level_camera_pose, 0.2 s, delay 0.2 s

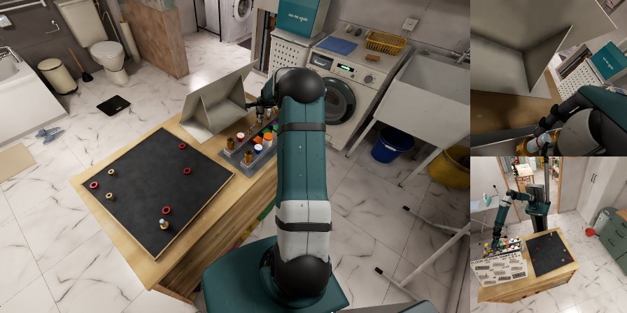R 118 671 771, 0 100 0, 1 0 100, 0, tips 6 36 124, 25 52 125, 7 44 69. Base. Head -18 52. Camera 778, 0 79 62, 100 0 0
R530668443500600500501500600000t500500500i500500500m500500500 B500500500 E500500

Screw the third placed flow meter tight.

Rt514511497i496489495m500500499
